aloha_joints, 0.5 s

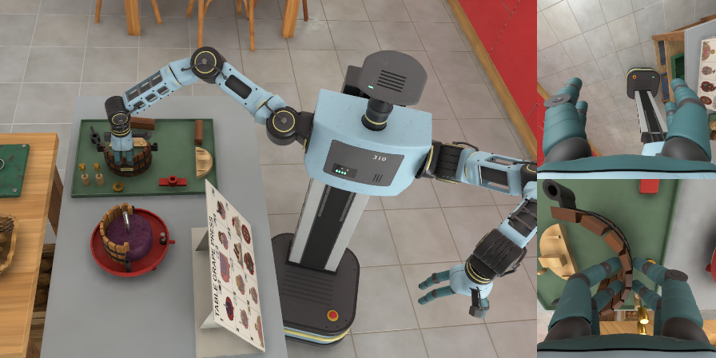R joints 62 124 -103 75 -62 60 104, 77 -723 98, 0 0 -100, 95 30 0, 13, tips 19 -15 131, 19 15 131, -19 14 131, -19 -14 131. L joints 140 37 -123 81 127 -98 125, 489 228 413, 0 0 -100, 0 -100 0, 112, tips 19 66 131, 19 -66 131, -19 -66 131, -19 66 131. Torso joints 736. Base. Camera 1073 -200 1453, -61 -3 -79, -19 97 11
[2.451, 0.648, -2.144, 1.415, 2.224, -1.712, 2.182, 1.00, 0.019, 0.066, 0.131, 0.019, -0.066, 0.131, -0.019, -0.066, 0.131, -0.019, 0.066, 0.131, 1.076, 2.156, -1.803, 1.309, -1.082, 1.044, 1.818, 0.12, 0.019, -0.015, 0.131, 0.019, 0.015, 0.131, -0.019, 0.014, 0.131, -0.019, -0.014, 0.131, 0.736, 0.000, 0.000, 0.000]

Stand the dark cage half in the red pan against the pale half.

[2.452, 0.648, -2.143, 1.415, 2.224, -1.712, 2.182, 1.00, 0.019, 0.066, 0.131, 0.019, -0.066, 0.131, -0.019, -0.066, 0.131, -0.019, 0.066, 0.131, 1.076, 2.156, -1.803, 1.309, -1.082, 1.044, 1.818, 0.00, 0.019, 0.001, 0.125, 0.019, -0.006, 0.122, -0.019, -0.007, 0.122, -0.019, 0.009, 0.122, 0.736, 0.000, 0.000, 0.000]
